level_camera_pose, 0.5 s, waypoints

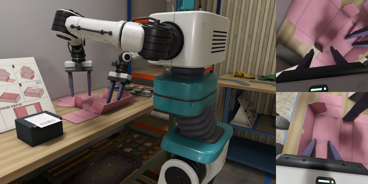R -134 343 1041, -25 90 -35, -82 0 58, 50. L -289 282 999, 1 100 0, 98 -1 21, 73. Base. Camera 361, 0 26 97, 100 -1 0
R467586510475590465418500558050 L428571500501600500598499521073 B500500500

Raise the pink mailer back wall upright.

R467589510476591466418500558050 L426573497504600497588495452109
